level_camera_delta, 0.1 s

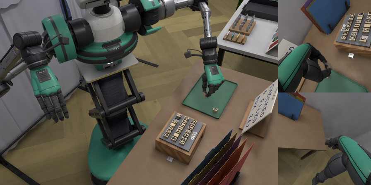R -291 589 561, 0 100 0, 48 0 -88, 96, tips 15 -12 123, 21 106 124, 4 106 125, -13 107 122, -28 104 102. L 265 801 804, -9 100 3, -30 -5 95, 7, tips 15 -31 124, 16 -60 125, 6 -45 63, -10 -42 56, -22 -41 51. Base. Camera 954, -3 70 72, 100 5 0

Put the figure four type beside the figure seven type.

R500500500t500500500i500500500m500500500r500500500 L450498465501469504493t501487496i502513496m500500500r500498499l501501500 B500500500
